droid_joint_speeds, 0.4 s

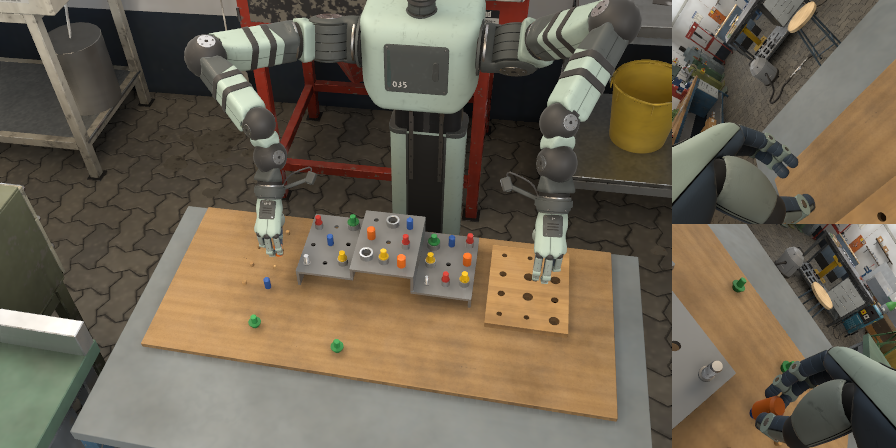R joints 110 55 62 114 51 23 -42, 519 -239 957, 0 0 -100, 100 9 0, 12, tips 13 24 104, 20 48 105, 5 48 106, -8 35 51. L joints 142 37 24 101 34 -1 -28, 572 301 1053, 0 0 -100, -100 -9 0, 26, tips 12 -19 104, 20 -58 105, 5 -59 105, -8 -34 55. Torso joints 773. Base. Camera 1514 212 2103, -67 -21 -71, -23 97 -7

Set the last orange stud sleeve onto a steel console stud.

[0.04, -0.39, 0.05, 0.06, 0.19, 0.06, 0.49, 1.00, 0.000, 0.000, 0.000, 0.000, 0.000, 0.000, 0.000, 0.000, 0.000, 0.000, 0.000, 0.000, 0.00, 0.00, 0.00, 0.00, 0.00, 0.00, 0.00, 0.67, 0.000, 0.000, 0.000, 0.000, 0.000, 0.000, 0.000, 0.000, 0.000, 0.000, 0.000, 0.000, 0.000, 0.000, 0.000, 0.000]
